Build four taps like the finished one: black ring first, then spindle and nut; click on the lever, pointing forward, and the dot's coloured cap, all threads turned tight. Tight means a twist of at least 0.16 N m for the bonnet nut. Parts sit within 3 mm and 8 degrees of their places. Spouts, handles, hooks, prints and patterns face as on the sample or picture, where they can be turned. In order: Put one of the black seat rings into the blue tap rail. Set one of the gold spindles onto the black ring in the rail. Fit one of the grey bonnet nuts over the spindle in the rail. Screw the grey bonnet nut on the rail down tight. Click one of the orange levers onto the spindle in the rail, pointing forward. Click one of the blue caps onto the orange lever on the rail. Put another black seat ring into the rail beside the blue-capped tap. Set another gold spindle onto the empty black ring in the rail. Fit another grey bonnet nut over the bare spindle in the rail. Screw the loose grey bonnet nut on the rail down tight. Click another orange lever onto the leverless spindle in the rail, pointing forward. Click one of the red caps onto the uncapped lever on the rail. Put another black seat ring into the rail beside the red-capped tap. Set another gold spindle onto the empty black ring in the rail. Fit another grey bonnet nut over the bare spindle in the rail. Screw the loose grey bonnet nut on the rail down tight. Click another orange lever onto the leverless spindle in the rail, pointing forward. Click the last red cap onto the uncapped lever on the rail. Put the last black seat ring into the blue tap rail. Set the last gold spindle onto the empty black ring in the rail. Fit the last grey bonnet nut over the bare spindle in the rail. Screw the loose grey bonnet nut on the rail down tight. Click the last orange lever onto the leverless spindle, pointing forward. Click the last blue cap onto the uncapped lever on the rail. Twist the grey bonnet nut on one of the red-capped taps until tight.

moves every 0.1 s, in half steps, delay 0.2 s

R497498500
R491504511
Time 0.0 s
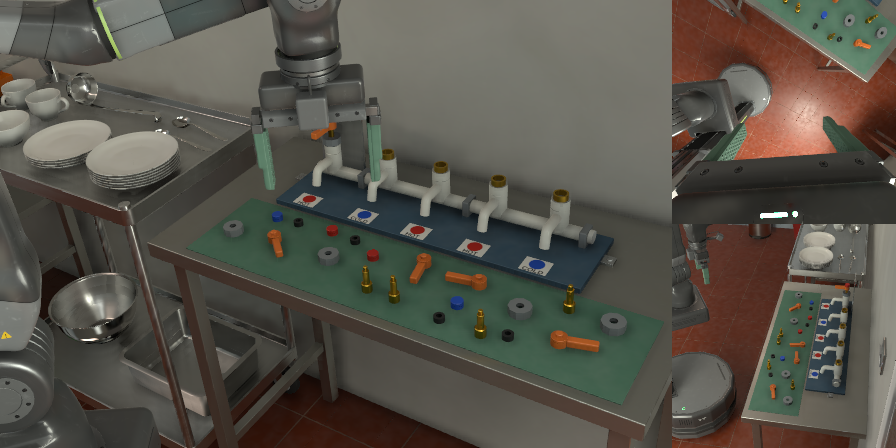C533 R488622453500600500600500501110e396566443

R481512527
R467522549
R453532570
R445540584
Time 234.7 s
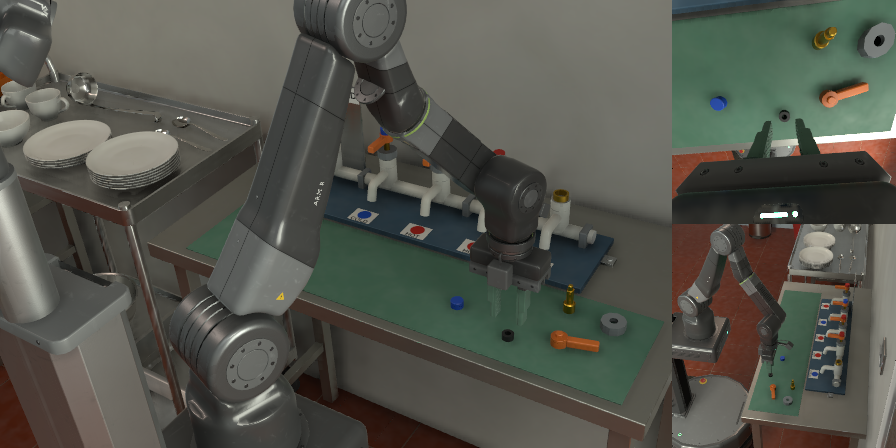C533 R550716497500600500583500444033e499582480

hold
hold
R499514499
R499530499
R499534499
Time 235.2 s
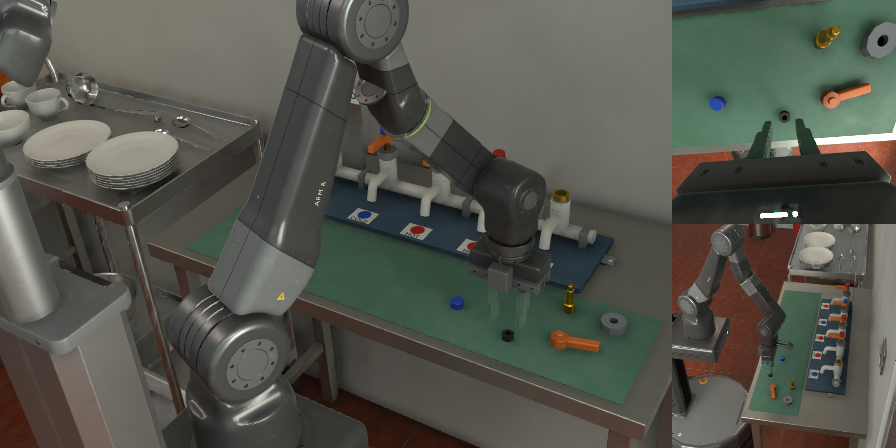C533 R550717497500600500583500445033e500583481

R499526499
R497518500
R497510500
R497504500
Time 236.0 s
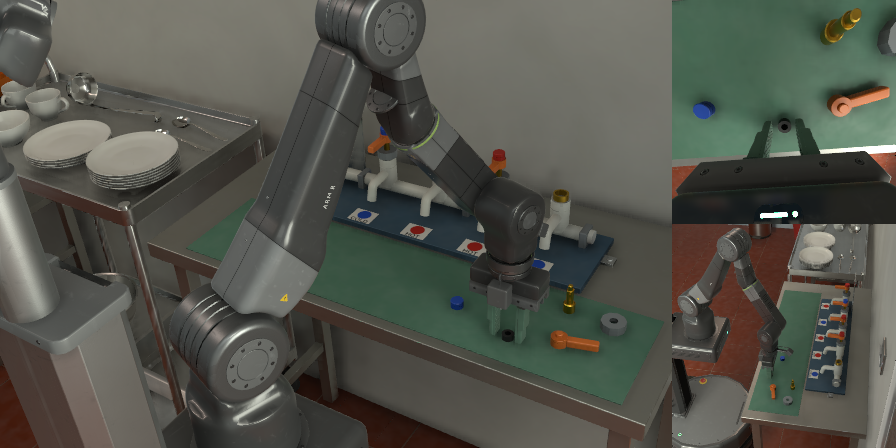C533 R550724497500600500583500445033e505586484

hold
R497500500
hold
hold
R499498499
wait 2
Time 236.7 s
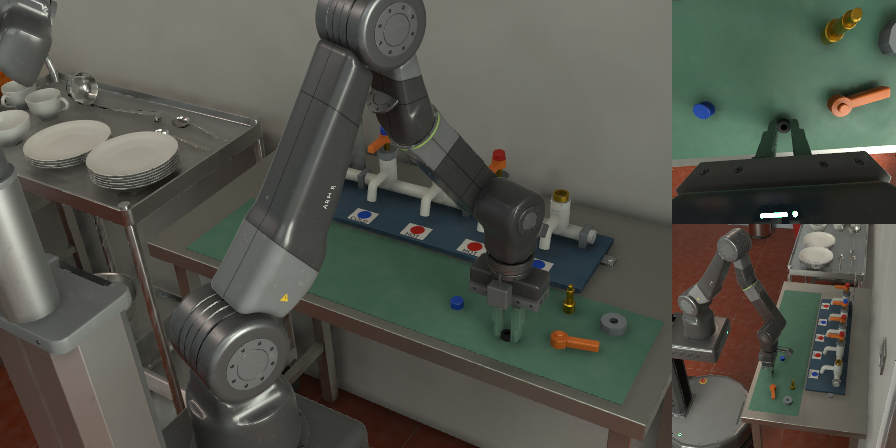C533 R550725497500600500583500445018e505587484

hold
R501484507
R508468517
R520458541
R534456564
R542456579
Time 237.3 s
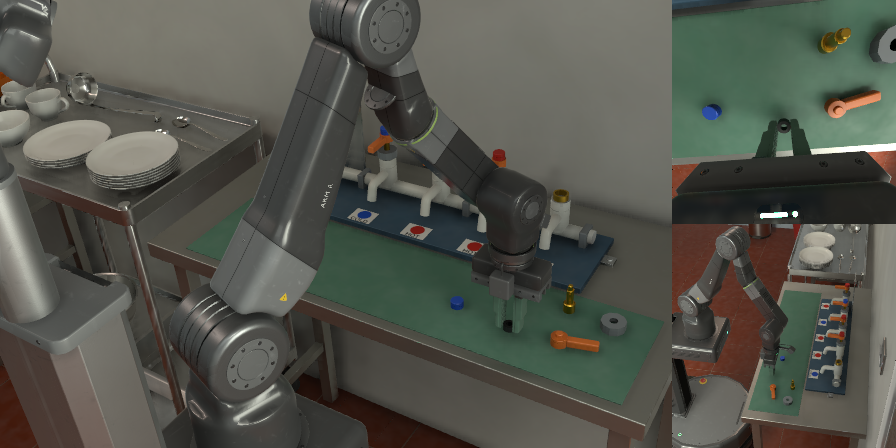C533 R554718504500600500583500445018e502585484

R544458583
R545458584
R544458586
R545458584
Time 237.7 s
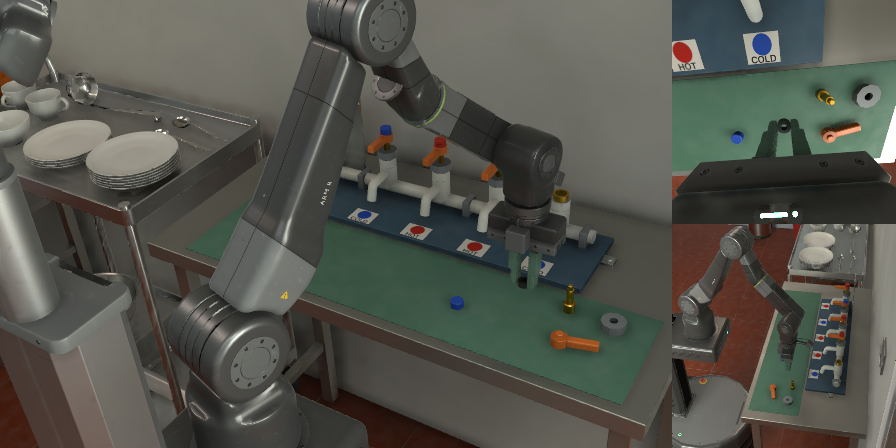C533 R562710519499600500583500445018e502588489

R545458584
R545458584
R545458584
R544458583
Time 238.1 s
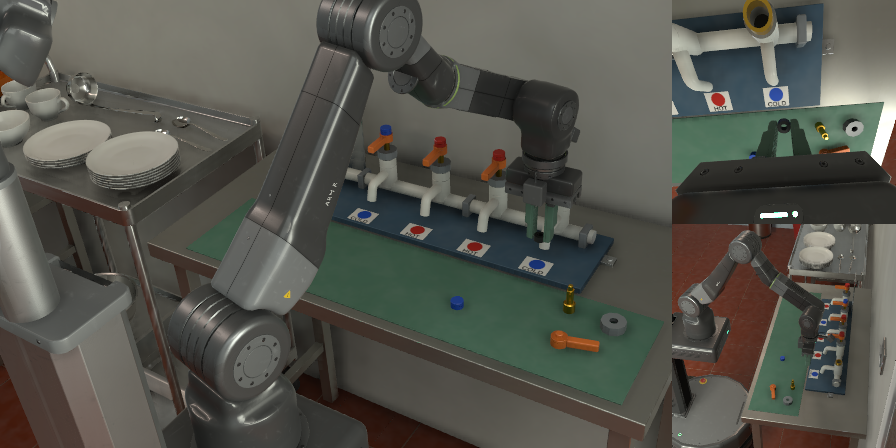C533 R572701538499600500583500445018e505593496

R541460580
R534466567
R527474554
R518484536
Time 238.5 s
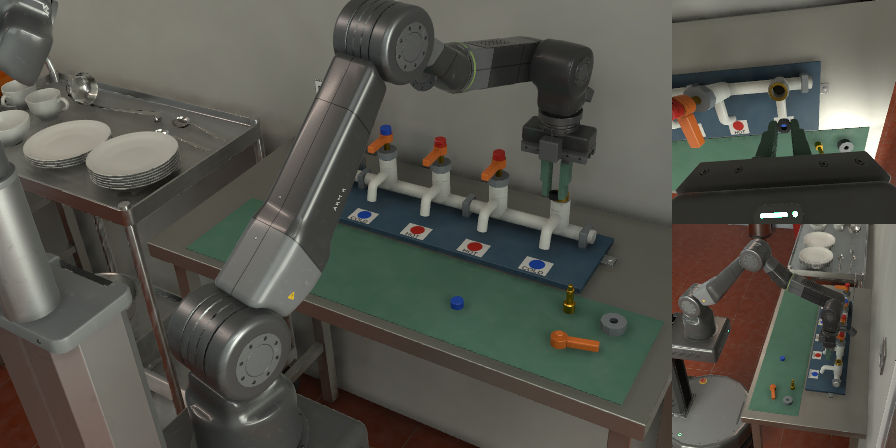C533 R580693555499600500583500445018e509602505

R511492523
R507496513
R504500507
hold
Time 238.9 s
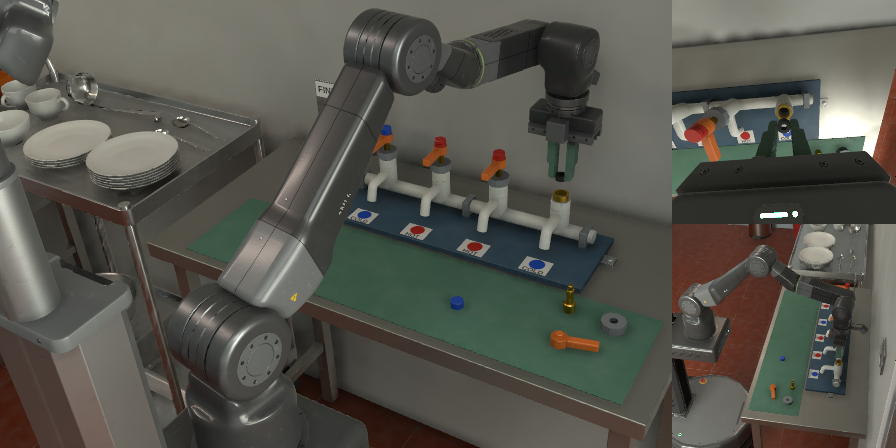C533 R584691561500600500583500445018e511607508

hold
hold
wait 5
R499514499
R499528499
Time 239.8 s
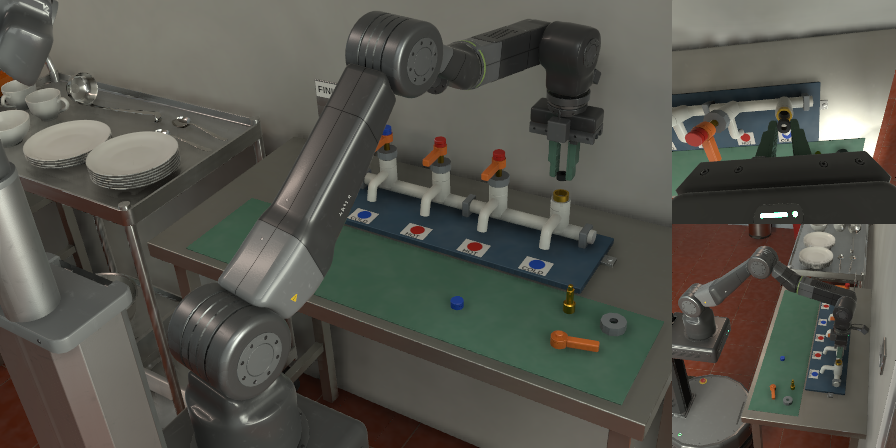C533 R584692561500600500583500445018e512608508

R499532499
R496524499
R496518499
R497512500
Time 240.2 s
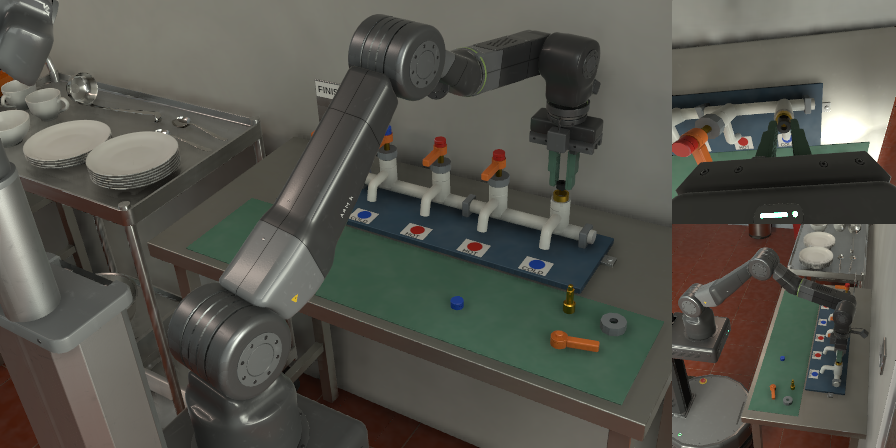C533 R584698561500600500583500445018e513609509

R499512499
R499512499
R499506499
R497500500
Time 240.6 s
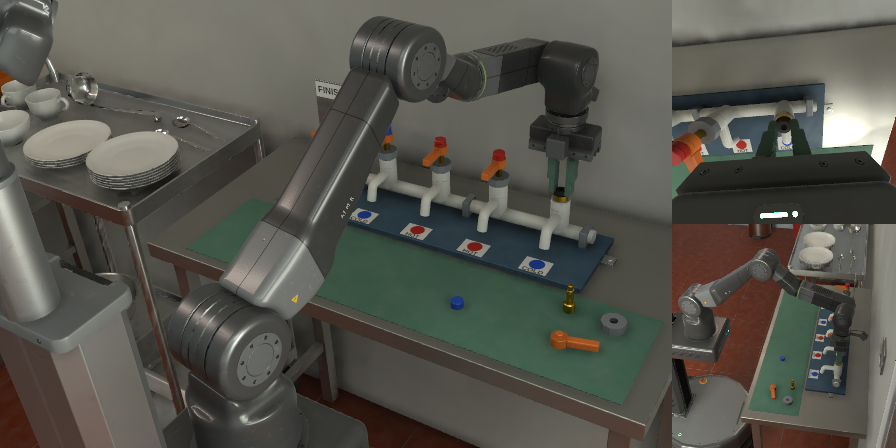C533 R584700561500600500583500445018e513610510

hold
hold
R497496500
hold
R499494499
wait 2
R497494500500500500511
R497496500
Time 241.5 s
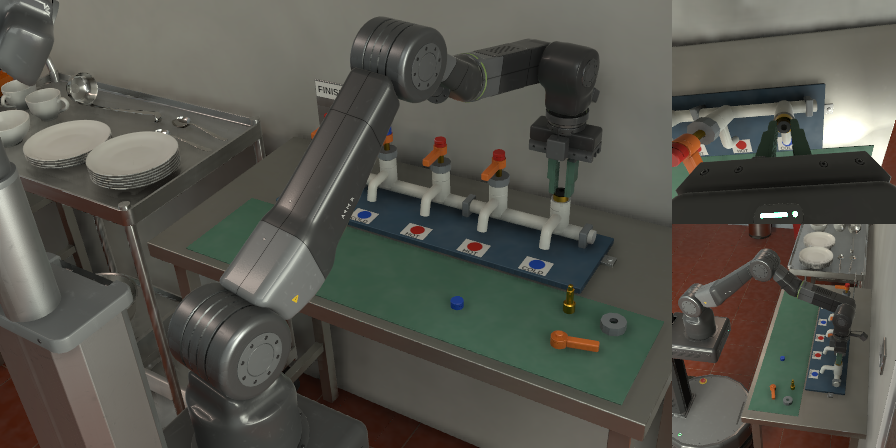C533 R584700561499600500583501445018e513610510

hold
hold
hold
hold
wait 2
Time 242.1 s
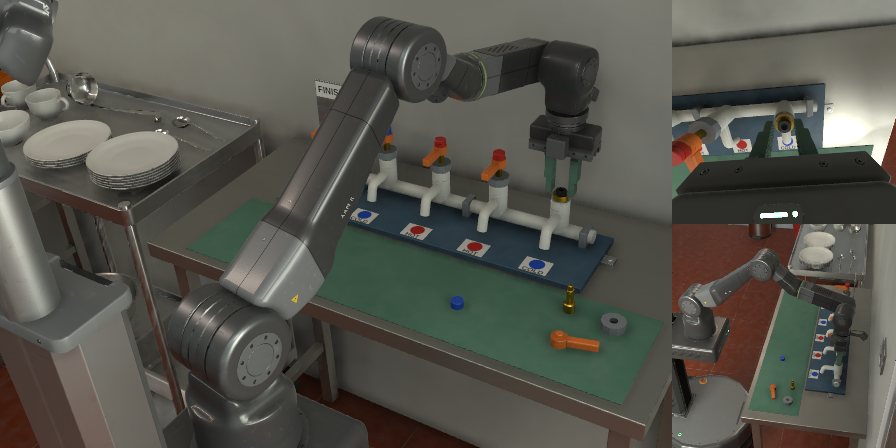C533 R584700561499600500583500445029e513610510

R499484493
R496470484
R491476456
R487496426500500500497
R486512408
R483522402
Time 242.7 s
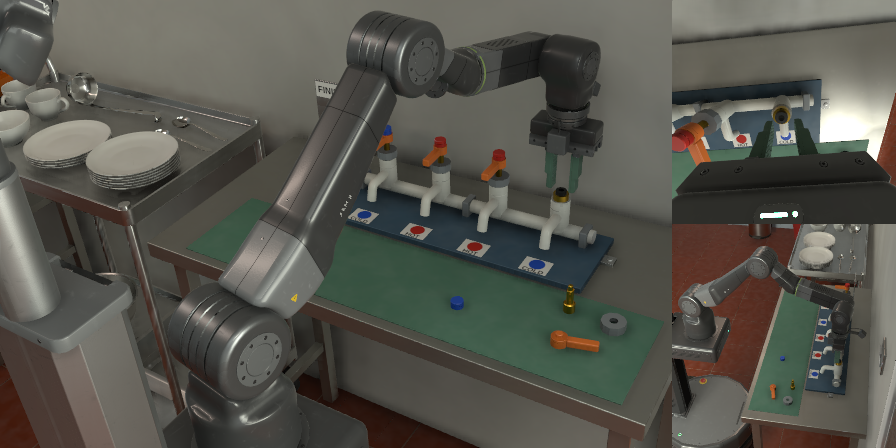C533 R583696555499600500583500445029e511603504

R484526399
R484524399
R485524401
R485524406
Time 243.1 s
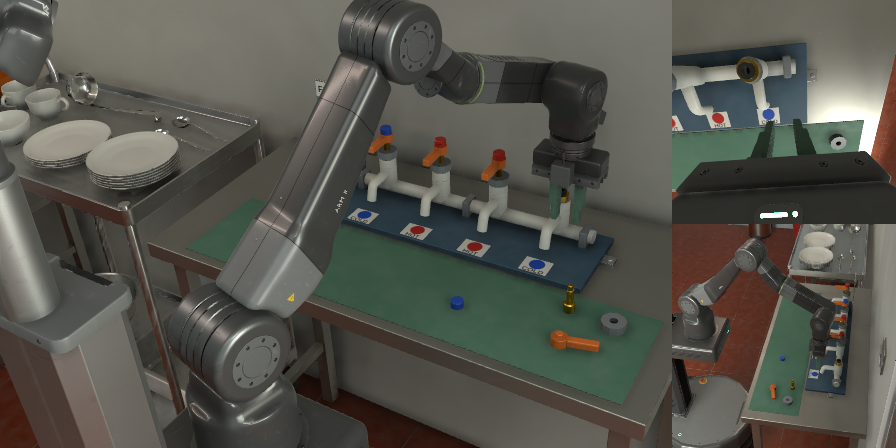C533 R580702531499600500583501445026e510595494

R486522422
R488520439
R492516460
R496512476
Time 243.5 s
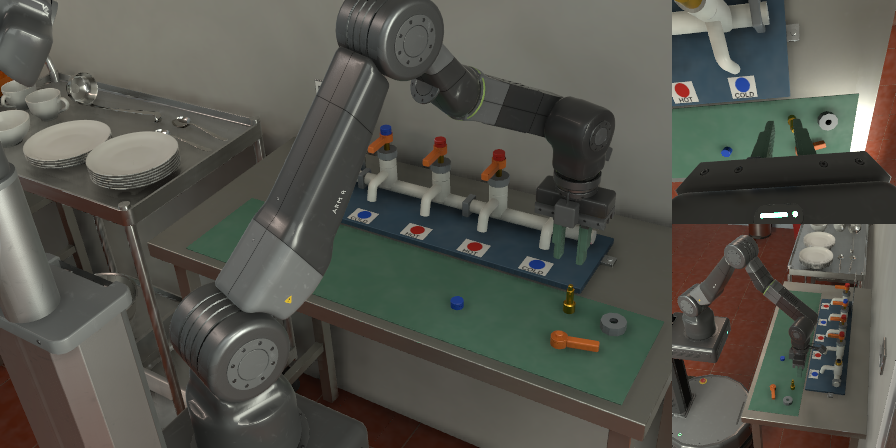C533 R578706516499600500583501445026e510591487

R495510489
R496508496
hold
hold
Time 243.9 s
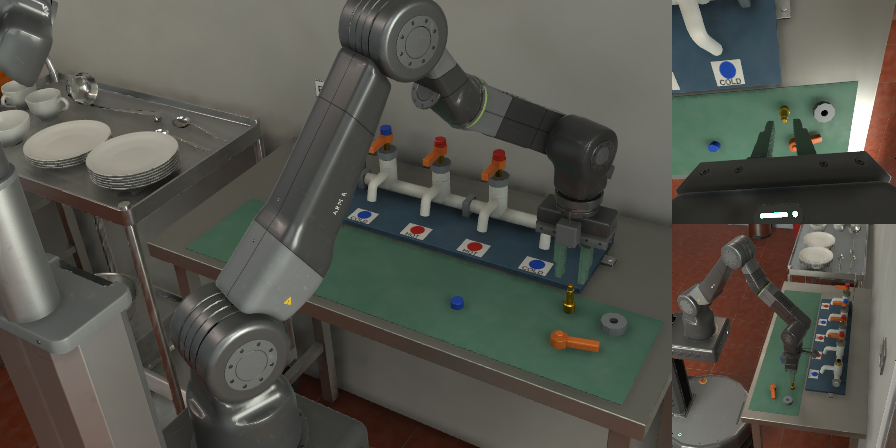C533 R577709511499600500583501445026e511591486

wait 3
R497498500
hold
hold
R497512500
R497528500
R497536500
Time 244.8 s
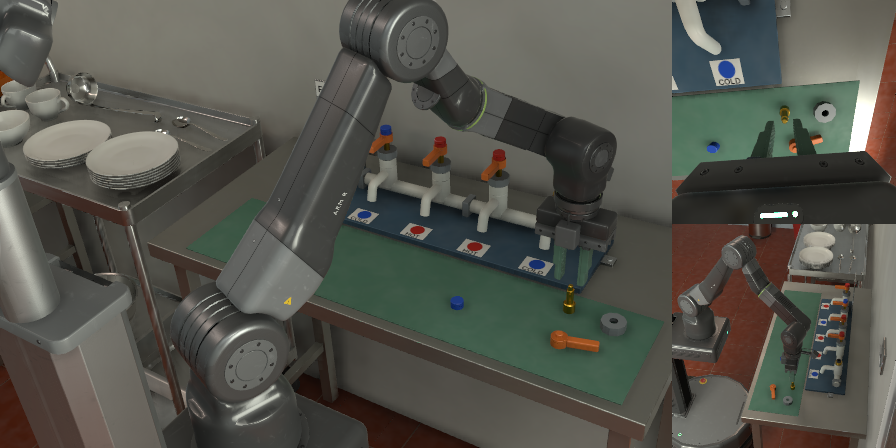C533 R577710511499600500583500445026e511592486

R499534499
R499528499
R499520499
R497510500
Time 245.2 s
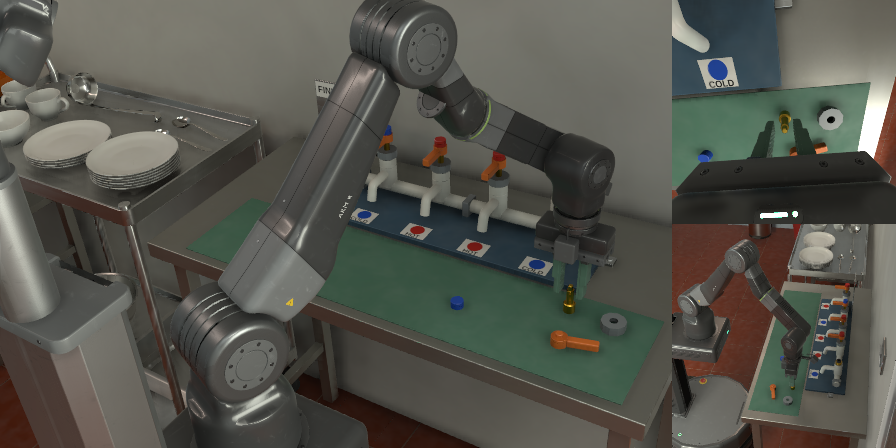C533 R577718511499600500583501445026e515595488

R497506500
hold
hold
R497498500501500499474
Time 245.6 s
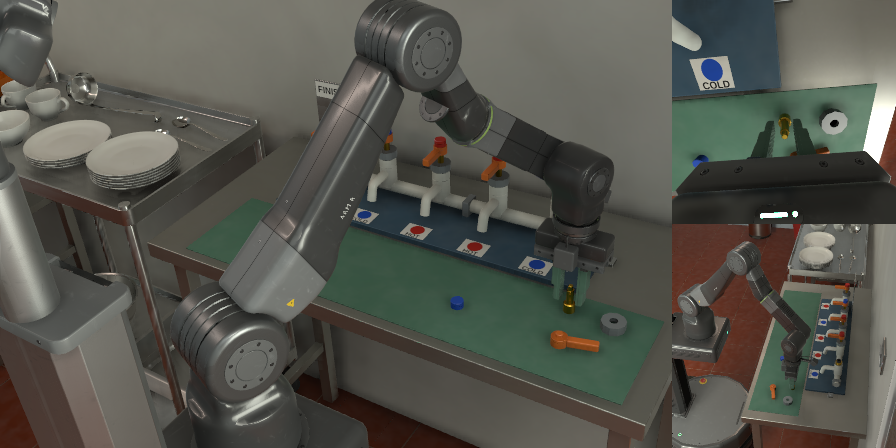C533 R577720511499600500583501445026e515596489

hold
R499500499
hold
hold
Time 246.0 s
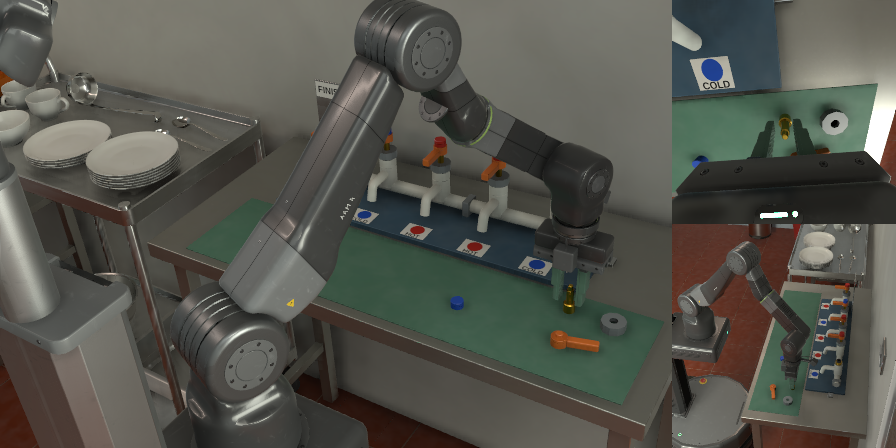C533 R577720511500600500583500445011e515596489

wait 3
R499480504
R500460511
R502442537
R506436564
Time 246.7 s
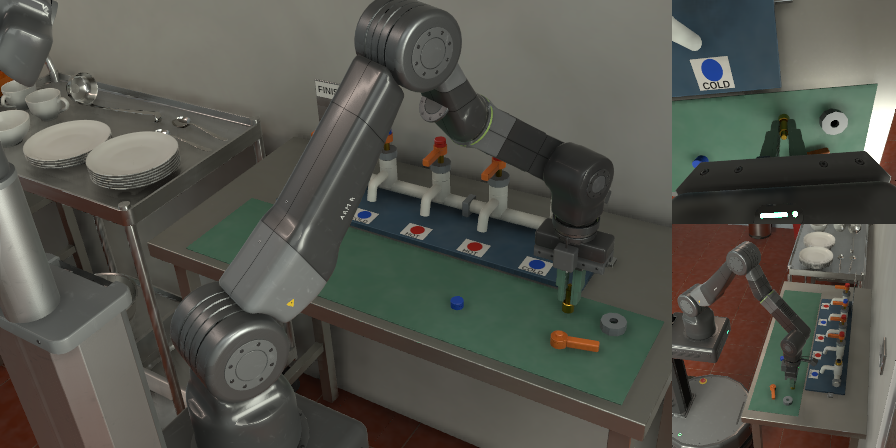C533 R577718512500600500583501445011e514595488

R510436582
R511440589
R511442592
R511444592
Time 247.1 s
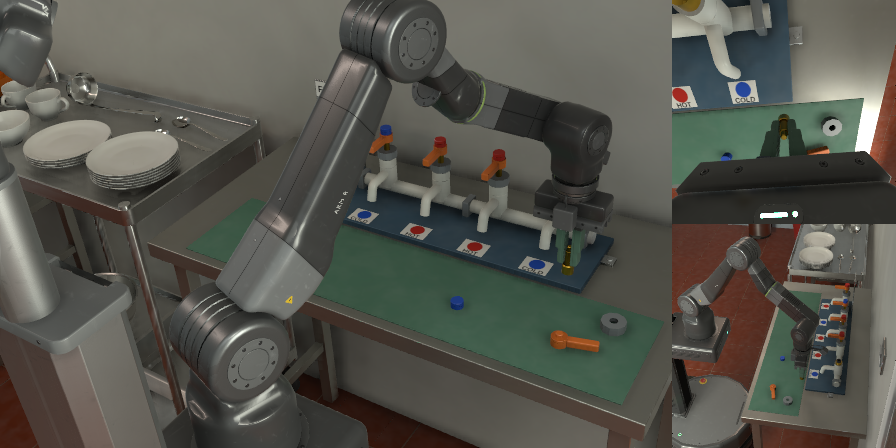C533 R579705526500600500583500445011e510595493

R511446595
R512452594
R511466584
R507482568
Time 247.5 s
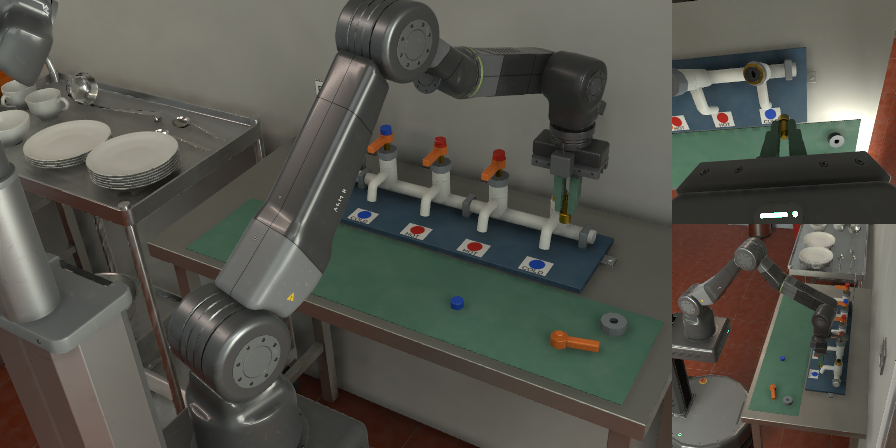C533 R582693546500600500583500445011e510600501

R503492547
R502498531
R501502516
R500504506
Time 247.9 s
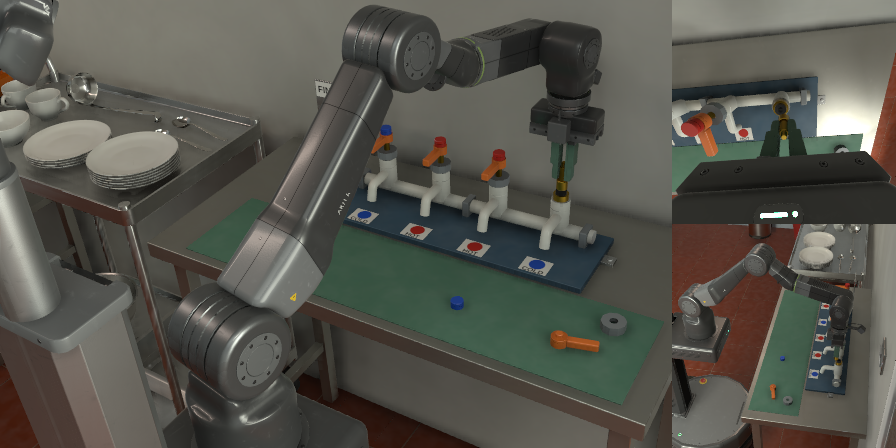C533 R583690560500600500583500445011e511606507

R499502501
hold
hold
hold
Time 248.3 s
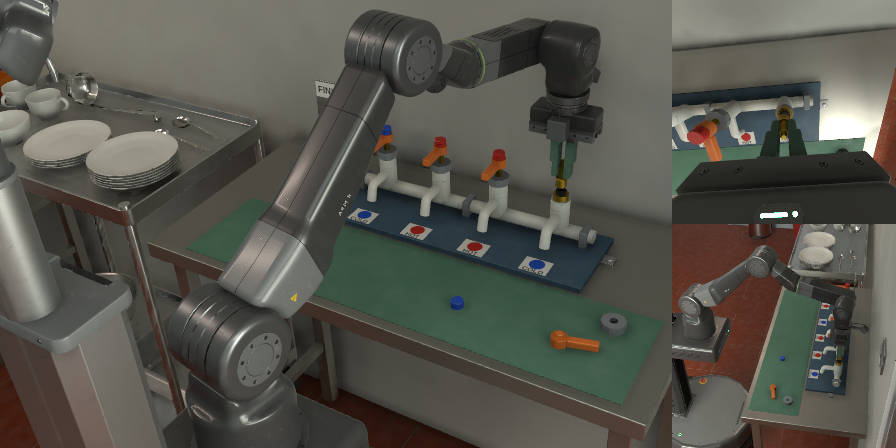C533 R583691561500600500583501445011e511607508

R499508499
R500516497499500499500
R500518497
R499514499
R499520499
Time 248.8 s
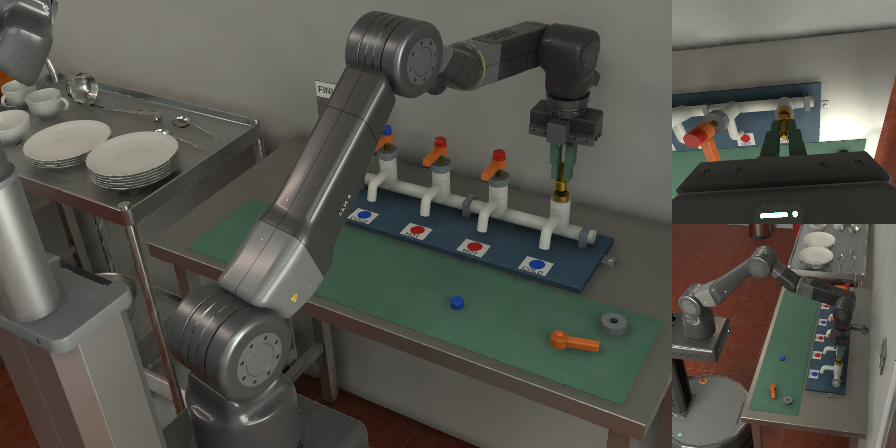C533 R584693561500600500583500445011e512608509

R499522499
R497524497
R497524497
R499526499
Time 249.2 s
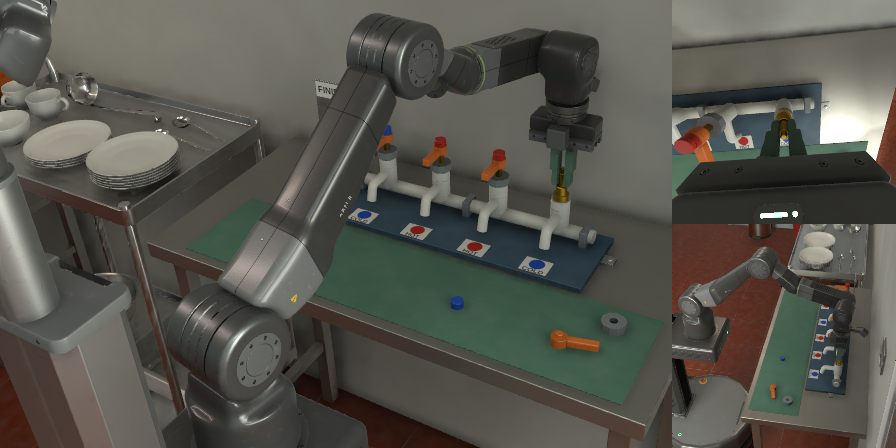C533 R584696561500600500583500445011e512609509

R499522499
R499510499
R499502499
R499500499
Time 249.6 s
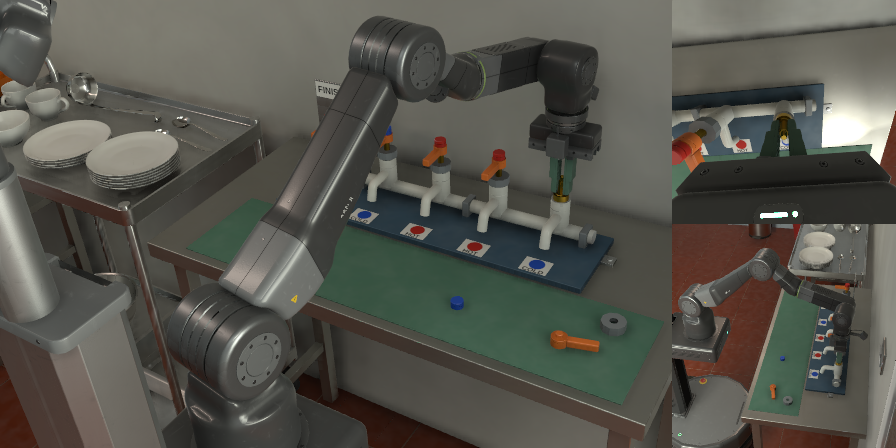C533 R584699561500600500583500445011e513610510

hold
hold
R497500497500500500513
hold
hold
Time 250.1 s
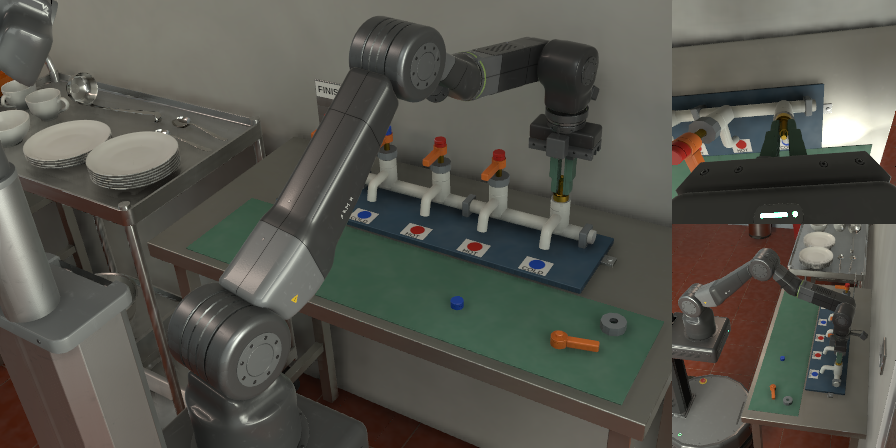C533 R584699561500600500583500445011e513610510

R497498500
hold
hold
hold
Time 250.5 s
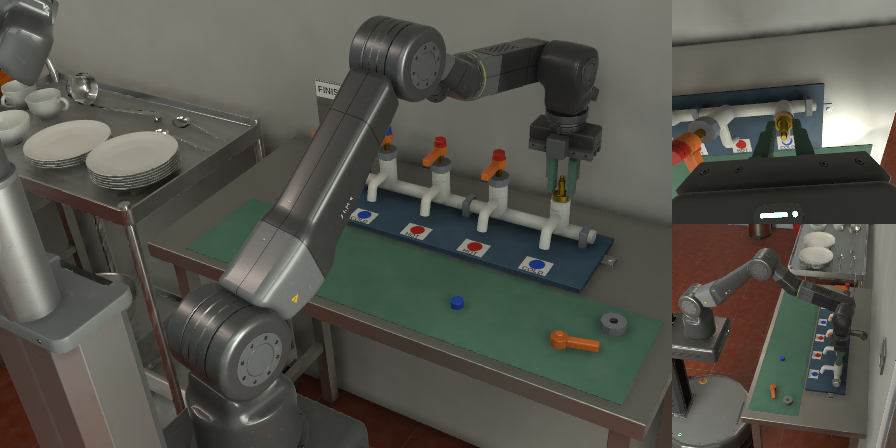C533 R584699561500600500583500445024e513610510

R499478499
R499454499
R499430493
R499424482
R504454455500490500500
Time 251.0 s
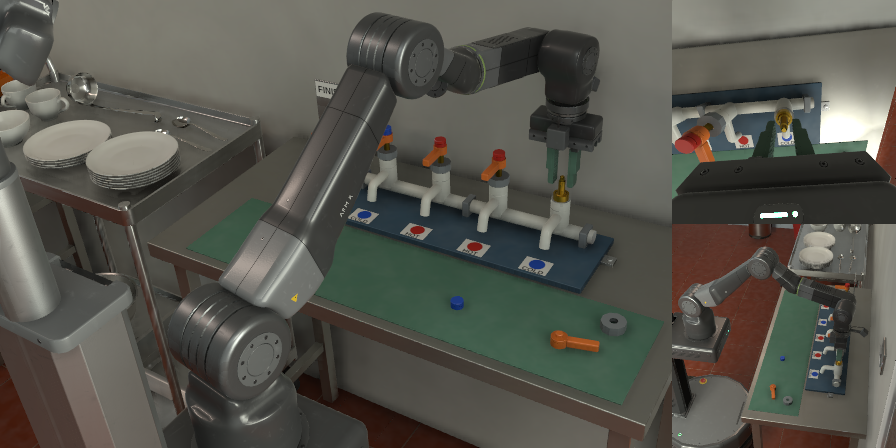C533 R584691561500600500583500445024e511607508

R508494428500480500528
R510528410500474500500
R509544403500470500500
R509552400500468500500
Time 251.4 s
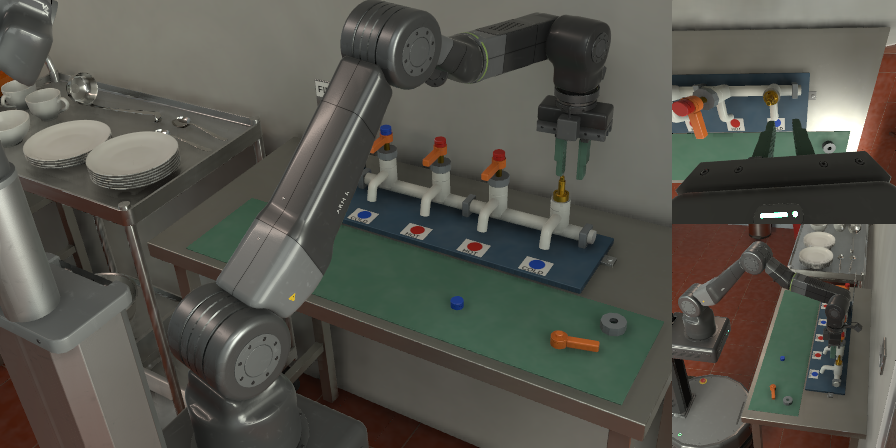C533 R586689545500600500591500458027e511600500

R509552400500466500500
R509550400500466500500
R509550400500468500500
R509552400499468499500
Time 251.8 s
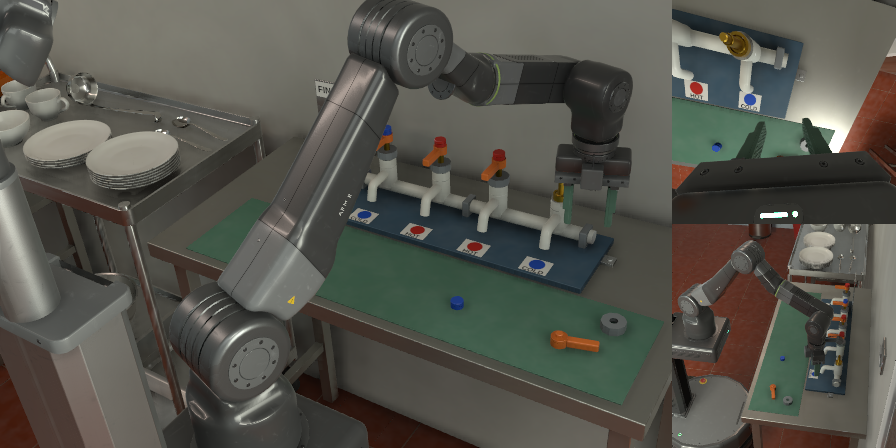C533 R588699526500600500598500479052e514597491

R509550403499468499500
R506544417500472500500
R504538432500478500500
R502530453499488499500
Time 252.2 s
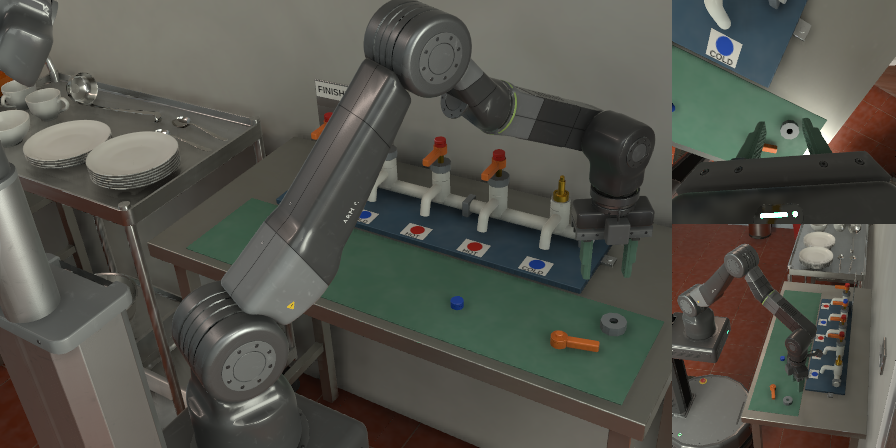C533 R591710506500600500600500501052e519597484

R502520473
R499512487
R499508496500500500500
R497504500
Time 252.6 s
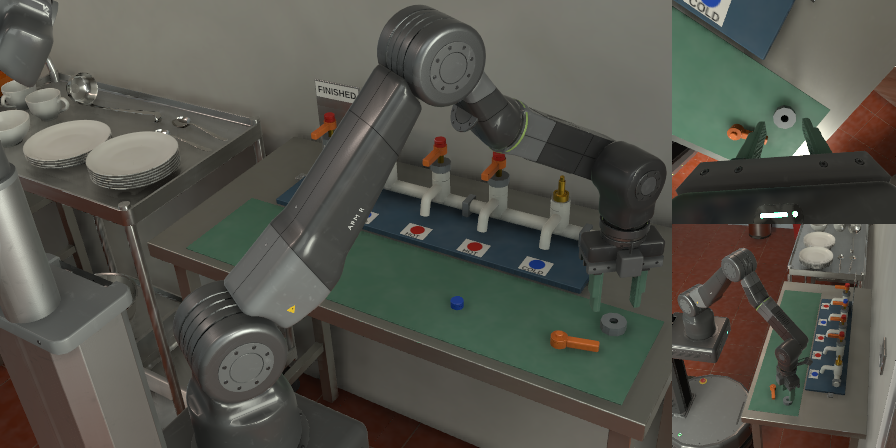C533 R592715499500600500600500506052e522598482

hold
R497498500
hold
R497500500
R497514500
R497530500
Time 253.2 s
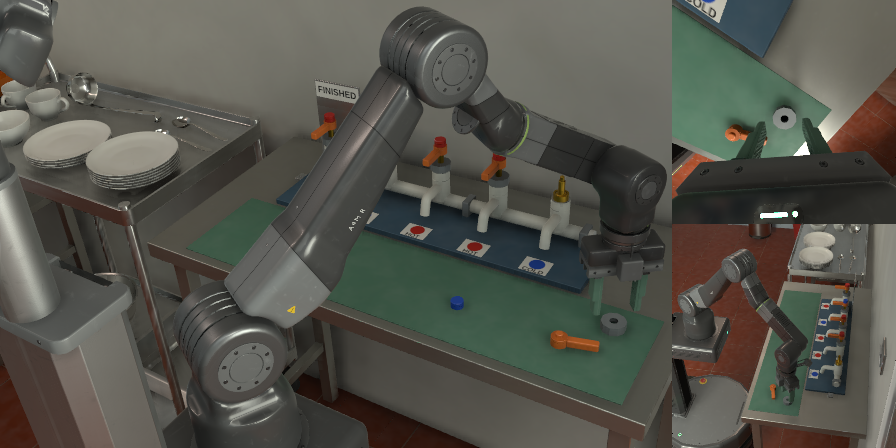C533 R592716499500600500600500507052e522599482

R499534499
R499528499
R497518500
R497510500
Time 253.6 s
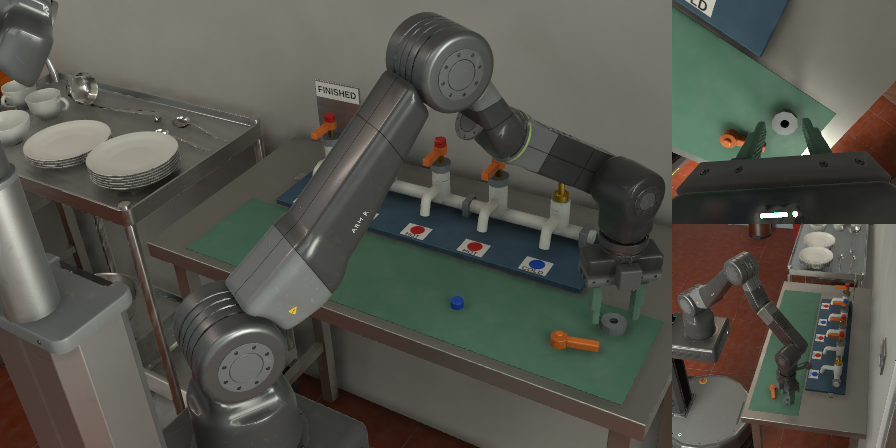C533 R592723499500600500600500507052e525602483

hold
hold
R497498500500500500478
R497500500
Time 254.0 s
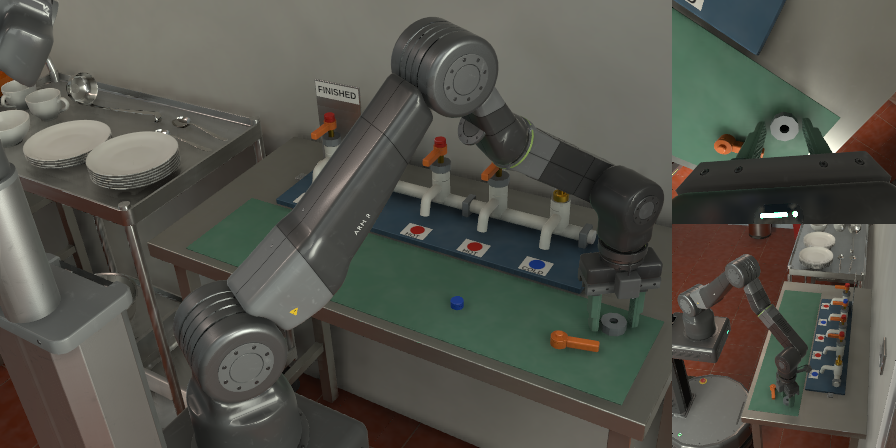C533 R592724499500600500600500507052e526603483

hold
hold
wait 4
R497480508
R495460521500494500500
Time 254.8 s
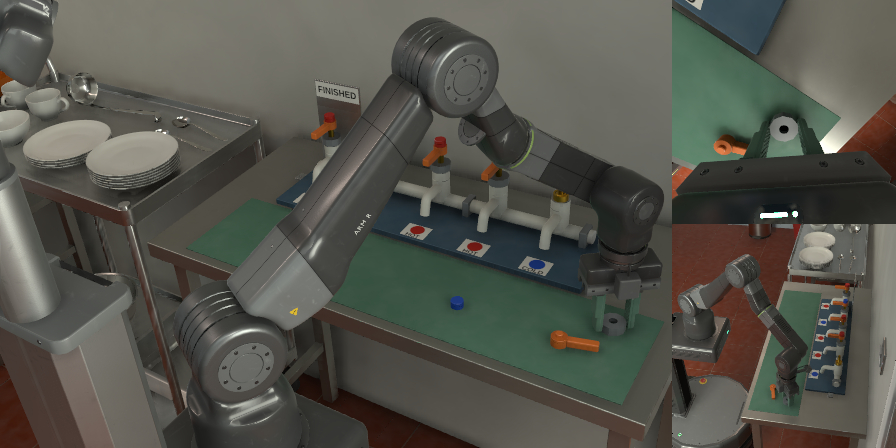C533 R592725499500600500600500507039e526603483

R492444547500464500500
R490438571500432500500
R488432586500414500500
R488432589500410500500
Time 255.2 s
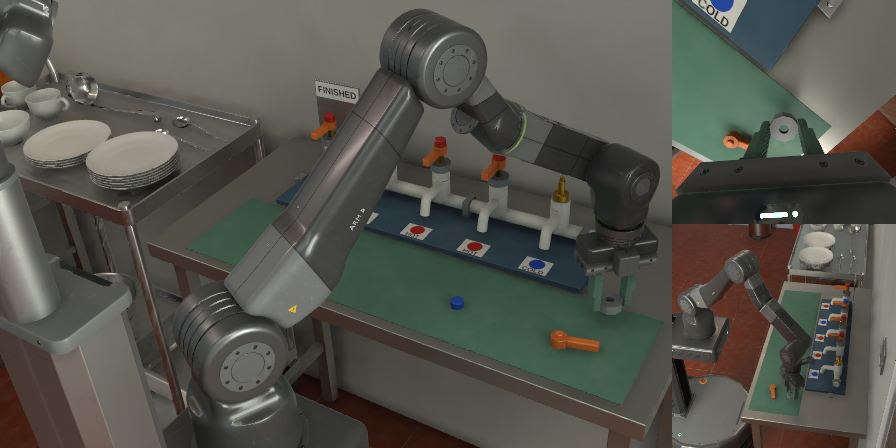C533 R591714508500600500595500532039e521599486

R487432590501410499500
R487432590503410500500
R487434593501410501500
R488438595500410500500
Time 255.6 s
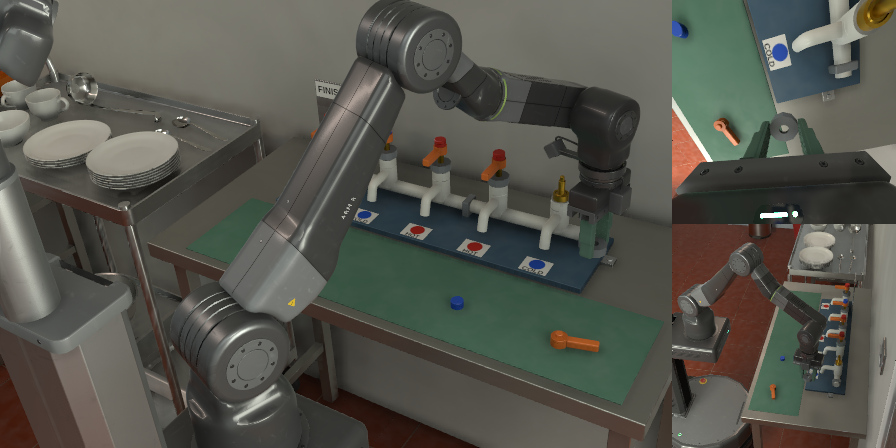C533 R588700528500600500555500584039e514598492

R487442596500410500500
R485450597501412499500
R487468590503422500500
R489484575500436500500
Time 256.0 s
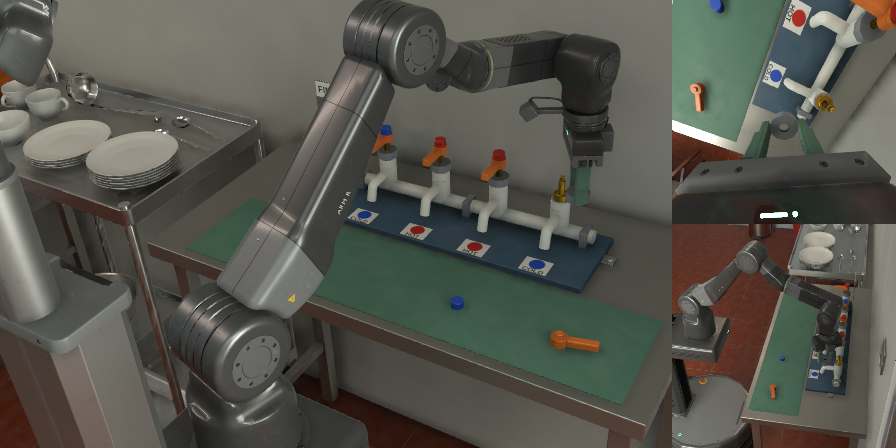C533 R585687551500600500485500599038e511601501

R493498551500462500500
R494506531500484500500
R497510511
R497508503
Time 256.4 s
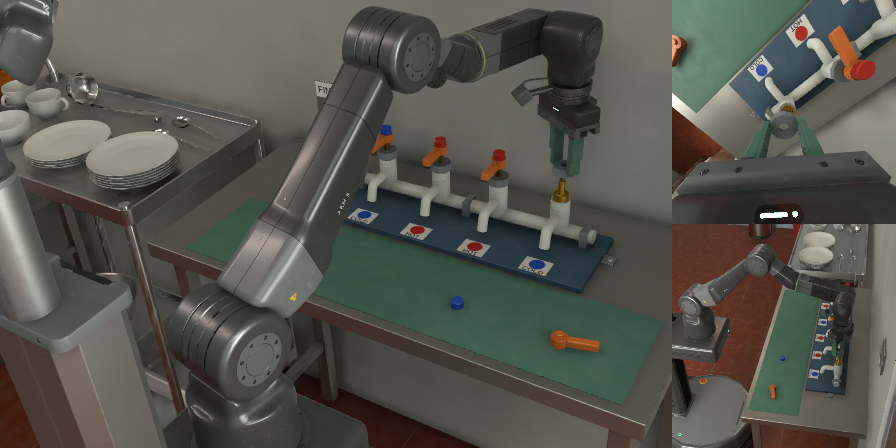C533 R584687561500600500461500592038e511606507

R499504499
hold
R499500499
hold
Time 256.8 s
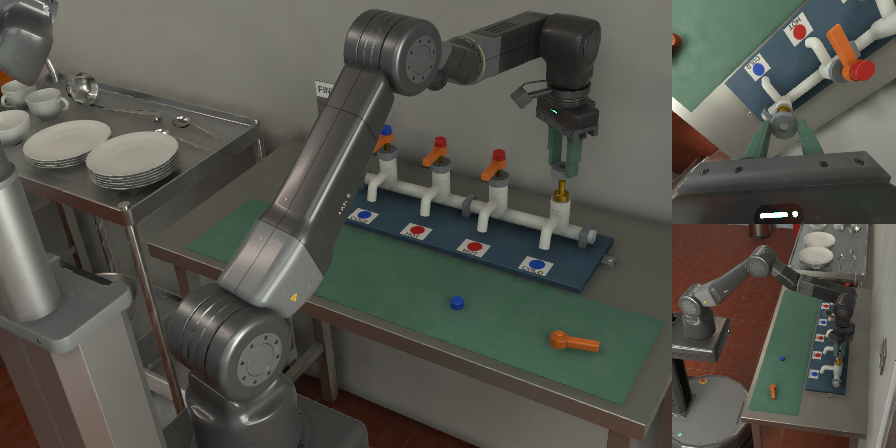C533 R584688561500600500461500592038e511607508

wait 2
R497512500
R497524500
R499528499
R499522499
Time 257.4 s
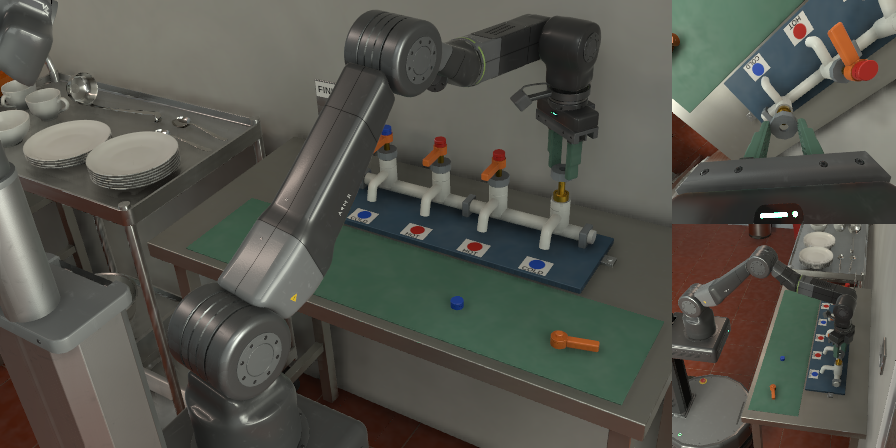C533 R584691561500600500461500592038e512608509

R499522499
R496524499
R497522497
R499516499
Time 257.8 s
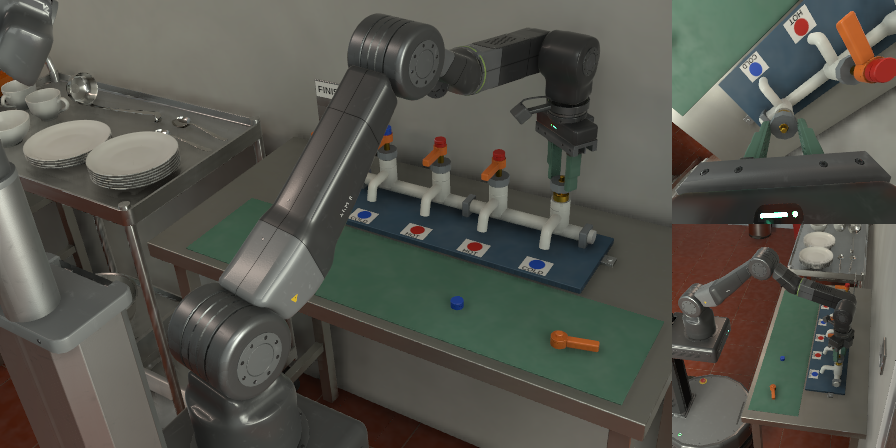C533 R584697561500600500461500592038e512609509

hold
hold
R499502499500538500500
R499502499500580500500
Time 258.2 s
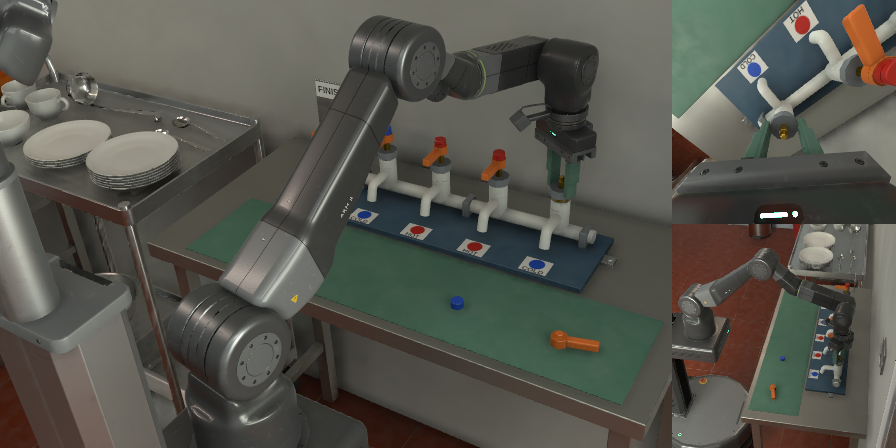C533 R584699561500600500461500592038e513610510

R499502499501606499500
R499502499500616500500
R499502499500620500500
R499502499500622500500
